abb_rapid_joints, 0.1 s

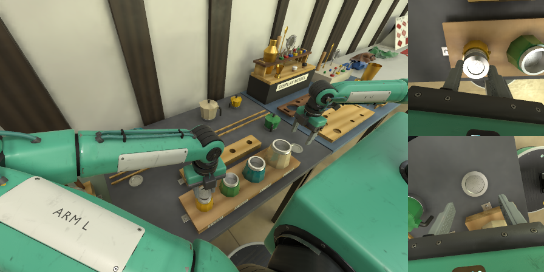R joints 84 84 -89 138 -94 87 -23, 367 -360 87, 0 0 -100, -97 22 0, 76. L joints 114 39 -117 138 94 -70 81, 365 144 104, 0 1 -100, -23 -97 -1, 43. Torso joints 582. Base. Camera 109 314 619, 62 -41 -68, -55 -84 0
T_ROB_R: MoveAbsJ [84.3,84.3,-89.4,138.1,-94.3,86.7,-23.1], vmax, fine, tool0;
T_ROB_R: g_MoveTo 76.2;
T_ROB_L: MoveAbsJ [113.8,39.4,-116.8,138.4,94.4,-69.5,80.8], vmax, fine, tool0;
T_ROB_L: g_MoveTo 43.1;
Set_torso [582.2];
Set_base [0.0,0.0,0.0];

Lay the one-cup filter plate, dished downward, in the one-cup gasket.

T_ROB_R: MoveAbsJ [80.6,85.5,-91.5,136.8,-98.6,82.7,-24.8], vmax, fine, tool0;
T_ROB_L: MoveAbsJ [113.5,39.3,-117.0,138.3,94.0,-69.4,80.9], vmax, fine, tool0;
T_ROB_L: g_MoveTo 37.0;
Set_base [0.1,-0.2,0.0];
